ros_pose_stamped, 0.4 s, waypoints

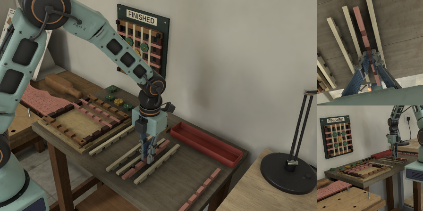R 430 -174 38, 0 0 -100, 1 -100 0, 11. Base. Camera -151 -636 725, 67 50 -55, 62 -78 5
pose: {position: {x: 0.4302, y: -0.1740, z: 0.0376}, orientation: {x: 1.000, y: 0.004, z: -0.002, w: 0.001}}
gripper: {position: 0.0109}
base: {forward: 0.0000, left: 0.0000, turn_left: 0.000}

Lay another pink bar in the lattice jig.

pose: {position: {x: 0.4350, y: -0.1318, z: 0.0776}, orientation: {x: 0.995, y: 0.101, z: -0.003, w: 0.004}}
gripper: {position: 0.0061}
base: {forward: -0.0004, left: -0.0003, turn_left: 0.000}
